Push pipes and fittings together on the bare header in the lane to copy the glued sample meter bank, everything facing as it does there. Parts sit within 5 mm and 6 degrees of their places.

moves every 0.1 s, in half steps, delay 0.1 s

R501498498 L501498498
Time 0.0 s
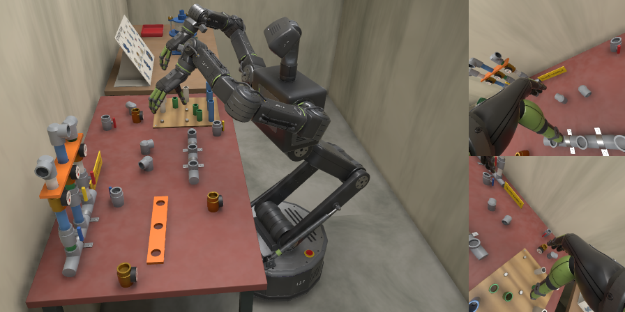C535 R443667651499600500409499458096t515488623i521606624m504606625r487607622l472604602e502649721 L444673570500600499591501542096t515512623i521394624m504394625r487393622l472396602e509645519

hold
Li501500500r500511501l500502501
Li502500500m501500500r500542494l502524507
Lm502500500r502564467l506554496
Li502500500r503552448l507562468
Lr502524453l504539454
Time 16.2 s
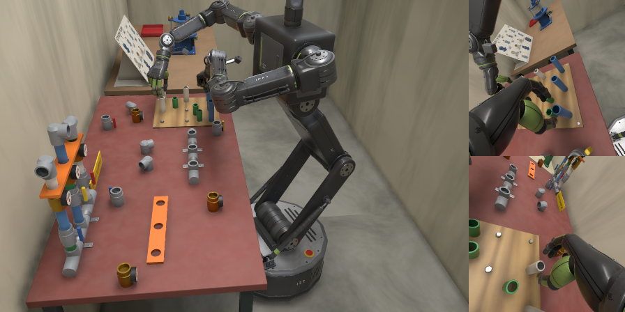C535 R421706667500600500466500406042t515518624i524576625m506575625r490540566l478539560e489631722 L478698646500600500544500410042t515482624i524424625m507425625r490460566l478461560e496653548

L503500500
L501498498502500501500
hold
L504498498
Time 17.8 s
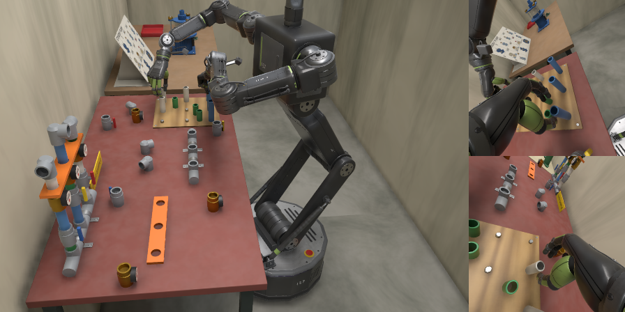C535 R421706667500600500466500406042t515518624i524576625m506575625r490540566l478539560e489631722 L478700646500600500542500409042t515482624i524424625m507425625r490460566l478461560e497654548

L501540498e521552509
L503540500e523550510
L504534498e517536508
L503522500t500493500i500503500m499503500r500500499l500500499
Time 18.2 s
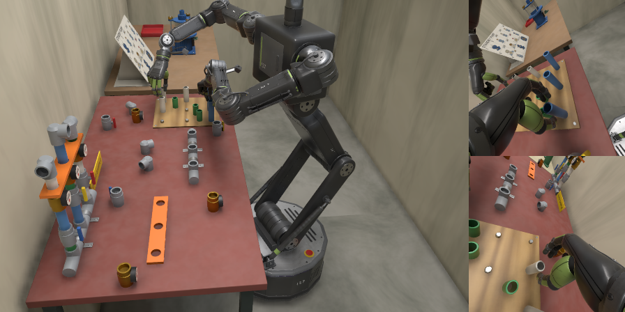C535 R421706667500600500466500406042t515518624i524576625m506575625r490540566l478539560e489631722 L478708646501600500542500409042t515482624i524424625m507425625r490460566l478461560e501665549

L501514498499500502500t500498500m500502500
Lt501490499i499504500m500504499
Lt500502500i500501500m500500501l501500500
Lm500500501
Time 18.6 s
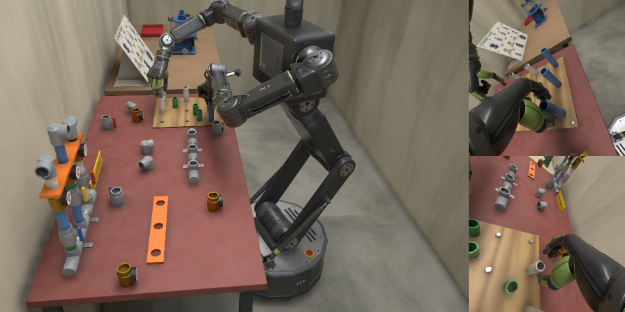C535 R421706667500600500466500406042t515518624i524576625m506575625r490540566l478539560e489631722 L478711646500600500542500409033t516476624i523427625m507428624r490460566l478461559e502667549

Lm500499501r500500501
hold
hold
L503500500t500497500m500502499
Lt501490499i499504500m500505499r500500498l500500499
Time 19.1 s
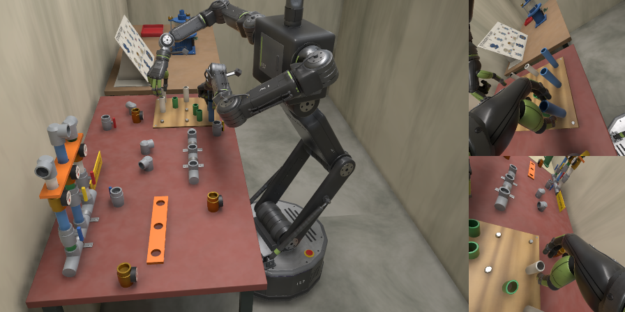C535 R421706667500600500466500406042t515518624i524576625m506575625r490540566l478539560e489631722 L478711646500600500542500409038t515480624i524427625m506427626r490460566l479461559e502667549

L503500500t500497500i500501500m500502499r500500499l500500501
Lt501485497i499507499m500508498r500500498l500500499
Lt499502501i500501501m500500501r500500501l500500501
Lt500494499i500503500m500503500r500500499l500500499
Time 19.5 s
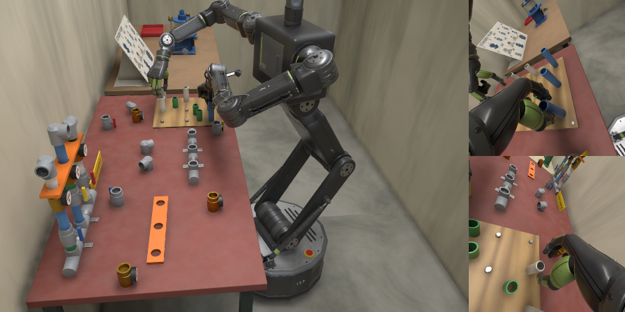C535 R421706667500600500466500406042t515518624i524576625m506575625r490540566l478539560e489631722 L478712646500600500542500409023t516470623i523431625m507432624r490460565l479461559e502667549

Lt501484495i499508498m499509497r500499498l500500498
Lt503468487i498517495m499517494r500500497l501500497
Lt502477491i499512496m499513495r500500497
L503496500t501480493i499511497r500500497l501499498
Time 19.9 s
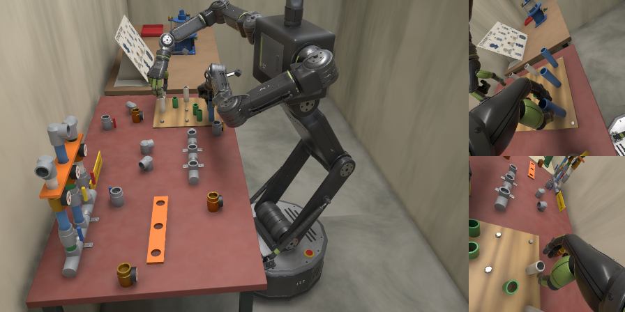C535 R421706667500600500466500406042t515518624i524576625m506575625r490540566l478539560e489631722 L478712646500600500542500409018t516467623i523434625m506434624r490460563l479461557e502667549

L503494500t501479492r500500497l501500498
L501490498r500500497l500500498
L501480498r500500497l500500498
L501466496
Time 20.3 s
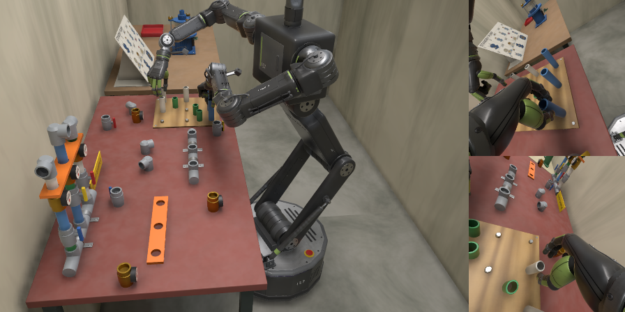C535 R421706667500600500466500406042t515518624i524576625m506575625r490540566l478539560e489631722 L478710646500600500542500409018t516467623i523435625m505434624r490460560l479461554e502667549

L499444479r500499498l500499498
L493430457
L488438427503500500500e489458433
L483456405t502475490i499513496m500514495r499499499l500499499e496454411
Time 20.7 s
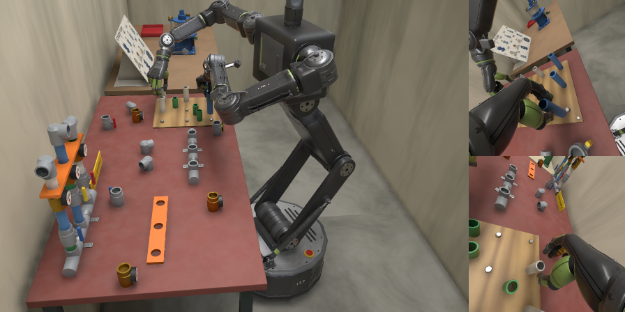C535 R421706667500600500466500406042t515518624i524576625m506575625r490540566l478539560e489631722 L477698640500600500542500409018t516467623i523435625m505434624r491459557l479460552e500662545

L480468396t502472488i498514496m500516494e511474407
L480476393503500500500t503468485i498516495m500517493l500499499e525494413
L480484393r500499499
L480490393i498517494m500518492
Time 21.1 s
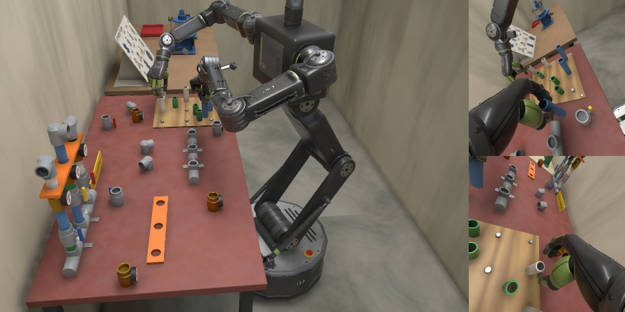C535 R421706667500600500466500406042t515518624i524576625m506575625r490540566l478539560e489631722 L472692617500600503542502409017t516467623i523435625m506434625r490458557l478458551e503657525

L478494394500500500500t502469486r500499499
L480496393t501476491i498513496m500514495r500499499l500500499
L480500393503500500500t500481493i498509497m500511496
L480506396t500482494i498508498
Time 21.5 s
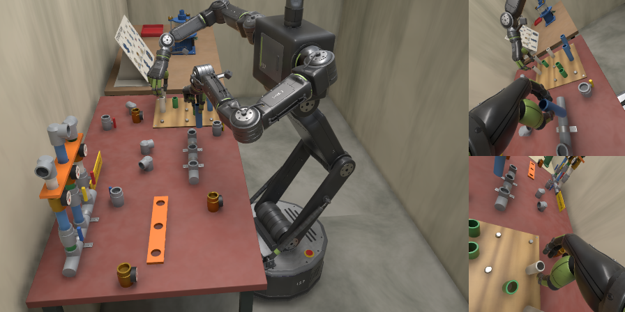C535 R421706667500600500466500406042t515518624i524576625m506575625r490540566l478539560e489631722 L467691594500600503542503409017t515468623i524436625m506434625r490457556l478458551e512655507

L482510410t501483494m500510496
L487514429t501484495i499507498
L491516453500500500500m500510497
L497514475t501482494i499508498
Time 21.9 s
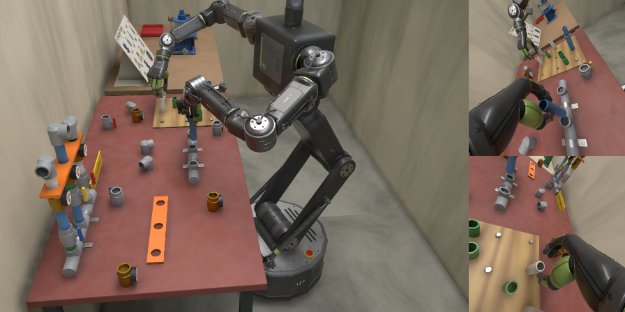C535 R421706667500600500466500406042t515518624i524576625m506575625r490540566l478539560e489631722 L464694576500600504542504409018t515468624i523436625m507434625r490457555l478458550e522656497

L500508490t502481494m499510496
hold
hold
L504498498t501483494
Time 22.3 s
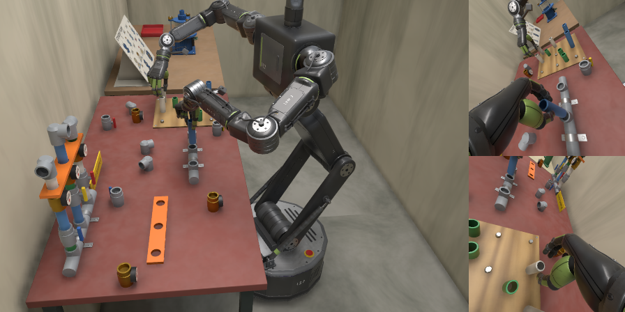C535 R421706667500600500466500406042t515518624i524576625m506575625r490540566l478539560e489631722 L463696574500600505542504409018t515468624i523435625m506434625r490457555l478458550e524657496

hold
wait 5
R501500498
R501504498
R501508498
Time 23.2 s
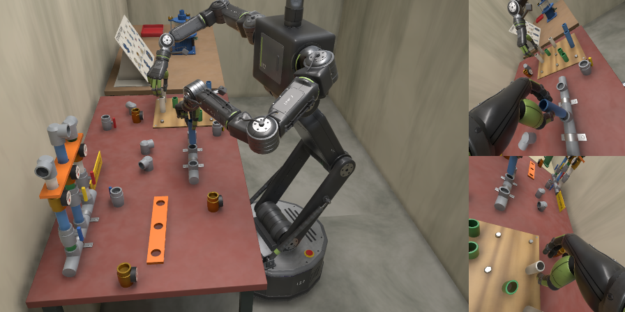C535 R421706667500600500466500406042t515518624i524576625m506575625r490540566l478539560e489631722 L463696574500600504542504409018t515468624i523435625m506435625r490457555l478458550e524657495

R501510498
R501508498 L501500498
R500508500 L501504498
R500508500 L502508497
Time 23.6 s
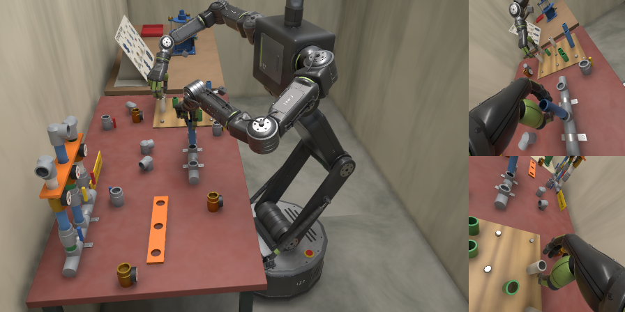C535 R421709667500600500466500406042t515518624i524576625m506575625r490540566l478539560e488631721 L463696574500600504542504409018t515468624i523435625m506435625r490457555l478458550e524657495

R501508498499500502500 L502508497
R503508500 L502508497
R503508500 L503508500
R501508498t500503500i500499500m500499500r500500499l501500499 L503508500
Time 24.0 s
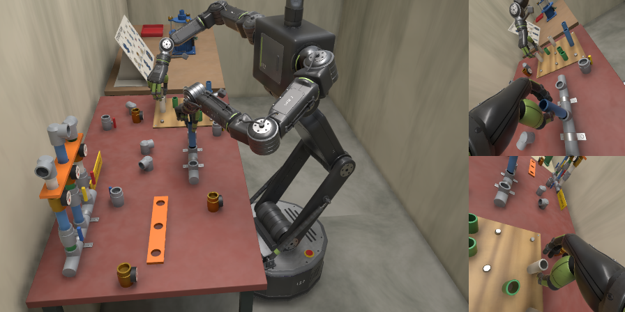C535 R421711667500600500466500406042t515518624i524576625m506575625r490540566l478539560e487632721 L463698574500600504542504409018t515468624i523435625m506435625r490457555l478458550e524658496

R501508498t501512499i500495500m500495499r500500498l501500498 L503508500
R503510500t500504500i500496500m500496500r500500499l501500500 L501508498
R504510498i500496500 L503506500
R504508498t500506499i500497500m500497500l500501500 L503506500
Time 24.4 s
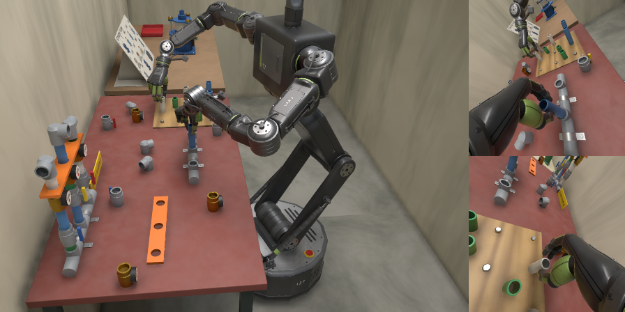C535 R421714667500600500466500406032t516525624i524572625m506571625r490540565l479539559e486633720 L463700573500600504542504409018t515468624i523435625m506435625r490457555l478458550e525659496

R503508500t500498501i500499501m500499501r500500501l500500501 L503508500
R503508500t500506499i500497500m500497499r500500499l500500499 L503508500
R501508498t499495501i500501500m500501500r500500501l500499500 L503506500
R501504498 L501506498
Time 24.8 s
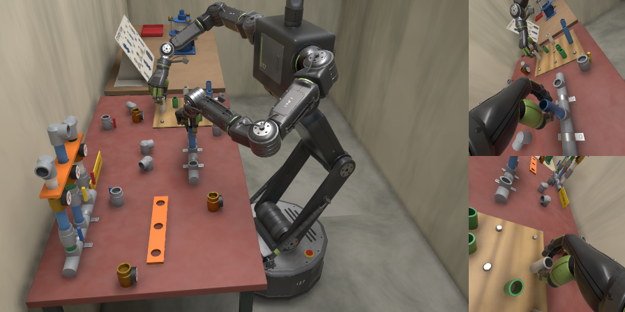C535 R421716667500600500466500406027t515527624i524569625m506569625r490540565l479539559e486633720 L463703574500600504542504409018t515468624i523435625m506435625r490457555l478458550e525660496

Rr500500501 L501508498
R503498500t500498500 L504506498
Lt501481493i499509497m500510496l500500501
L501498498t502476491i498511496m500513495
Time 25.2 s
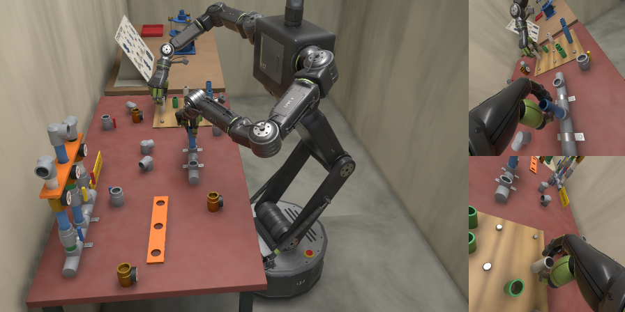C535 R421717667500600500466500406033t515523624i524571625m506571625r490540566l479539559e485634720 L463703574500600505542504409018t515468624i523436625m506435625r490457555l478458550e525661496

hold
R501496498
Ll501500500
hold
hold
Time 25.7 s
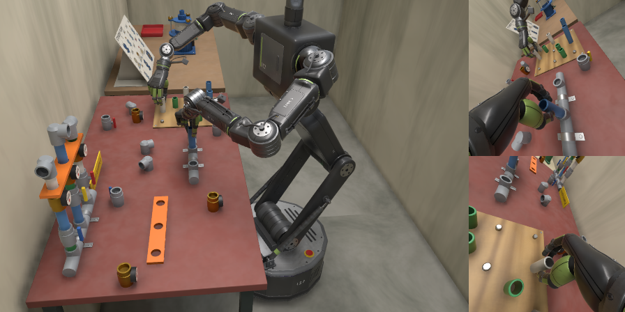C535 R421717667500600500466500406034t515523624i524571625m506571625r490540566l479539559e485634720 L463703574500600504542504409018t515468624i523436625m506435625r490457555l478458551e525661496

R503496500t500503500i500499500 Lt501484495i499507498m500509497
Rt501510498i500496499m500497499r500500498l500501499 L503500500t500490497i500504499m500506498
R504496498t501505499i500498500m500499500r500500499l500501500 Lt500496499i500502499m500502499
Rt501515496i499493498m500493498r500500497l500501498 L504498498t500501500i500499500m500499500
R503496500t500500501i500497501m500497501r500500501l501500501 Lt500503500i499497500m500497500
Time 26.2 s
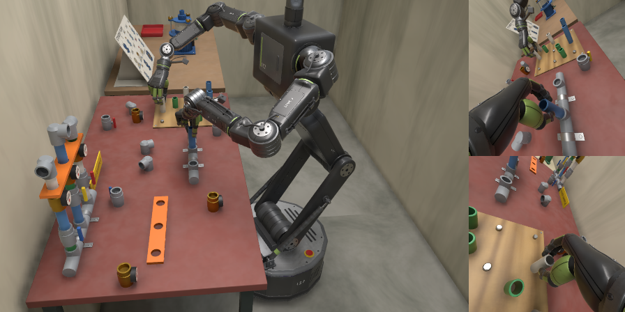C535 R421717667500600500466500406025t516529623i524569625m506569624r490540565l478539559e485634720 L463703574500600504542504409020t515469624i523435625m506434625r490457555l478458551e525661496

R503494500t499494502i500502501 Lt500501500i499499500m500499500
Rt500507498i500496499m500497499r500500501l501500500 L503496500t500502500i500498500m500498500
R503492500t502524491i499489496m500490495r500500497l500500498 L503492500t500507500i500494500m500495500r500501501l500500501
R503480500t504533487i498483495m500485494 L501484498t500510500i501491500m500492500r500502504l500502504
